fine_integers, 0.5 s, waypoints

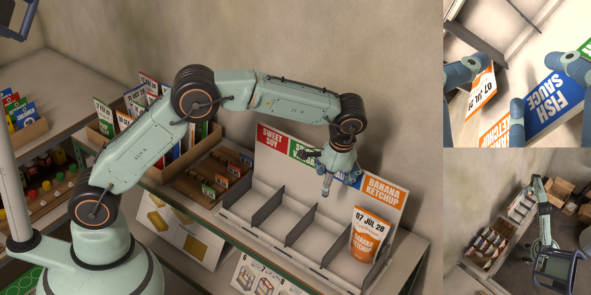R 258 -532 243, 15 5 -99, 98 -15 14, 65, tips 0 -40 147, 35 20 147, -35 20 146. Base. Camera -719 -572 1146, 72 26 -64, 33 -94 -1
25774,-53159,24274,23321,20066,2308,6461,0,-4016,14692,3511,2037,14686,-3489,1988,14621,0,0,0

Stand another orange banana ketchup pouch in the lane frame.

28507,-41615,23939,16777,26446,2082,6479,0,-4014,14697,3532,2055,14673,-3502,1984,14614,-13,12,-1
